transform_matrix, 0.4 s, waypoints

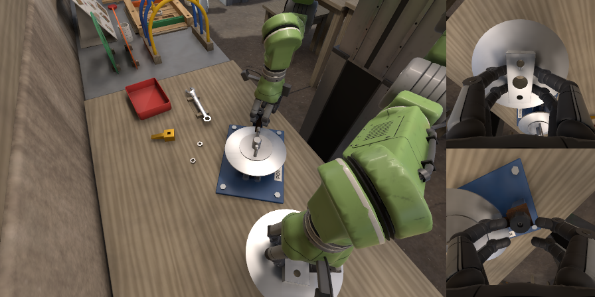R 276 -45 913, 0 0 -100, -85 -53 0, 41, tips 18 -27 131, 18 30 131, -18 25 131, -18 -25 131. L 474 317 975, 0 -1 -100, 78 -62 0, 35, tips 18 24 146, 18 -26 146, -18 -26 146, -18 25 146. Base. Camera 631 332 1416, -29 -52 -80, -88 48 0
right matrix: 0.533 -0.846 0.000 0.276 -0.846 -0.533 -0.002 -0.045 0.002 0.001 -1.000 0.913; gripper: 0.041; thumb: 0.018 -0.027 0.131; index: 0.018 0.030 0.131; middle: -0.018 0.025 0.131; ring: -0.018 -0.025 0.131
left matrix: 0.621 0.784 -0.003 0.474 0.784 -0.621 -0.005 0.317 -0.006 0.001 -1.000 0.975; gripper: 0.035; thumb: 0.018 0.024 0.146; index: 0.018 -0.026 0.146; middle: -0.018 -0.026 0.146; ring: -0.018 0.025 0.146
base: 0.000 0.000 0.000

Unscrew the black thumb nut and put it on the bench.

right matrix: -0.382 -0.924 -0.002 0.292 -0.924 0.382 0.000 -0.044 0.001 0.002 -1.000 0.913; gripper: 0.036; thumb: 0.018 -0.026 0.130; index: 0.018 0.026 0.131; ring: -0.018 -0.026 0.131
left matrix: 0.621 0.784 -0.002 0.473 0.784 -0.621 -0.005 0.317 -0.005 0.001 -1.000 0.978; gripper: 0.020; thumb: 0.018 -0.014 0.125; index: 0.018 0.026 0.112; middle: -0.018 0.026 0.112; ring: -0.018 -0.026 0.112
